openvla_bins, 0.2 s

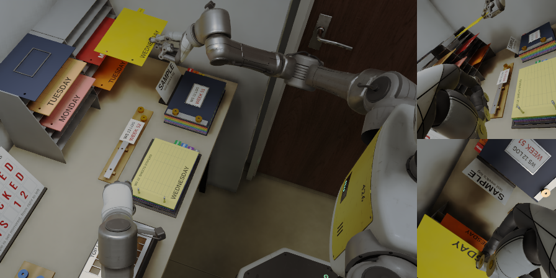R -164 -290 1241, -95 -21 23, 6 60 80, 0, tips 18 47 133, 18 57 135, 7 48 68, -11 46 60. L -208 165 1046, -13 33 94, 18 94 -30, 0, tips 25 -68 94, 24 -58 110, 6 -43 69, -11 -41 63. Base. Camera 1128, 8 -57 -82

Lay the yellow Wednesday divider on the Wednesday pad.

142 160 121 128 128 128 0 128 128 128 128 128 128 128 128 128 128 128 128 128 128 128 128 128 128 0 128 128 128 128 128 128 128 128 128 128 128 128 128 128 128
